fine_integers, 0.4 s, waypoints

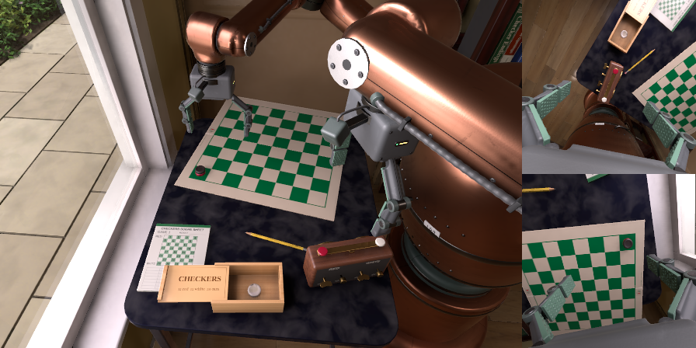R 666 -325 155, 0 0 -100, 93 -36 0, 138. L 504 81 311, 0 0 -100, 0 -100 0, 138. Camera 752 375 729, -19 -66 -73, -96 27 1
66608,-32507,15450,-25937,-17694,-32,13753,50403,8127,31092,-31413,-17,20,13800

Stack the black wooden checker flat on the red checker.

done
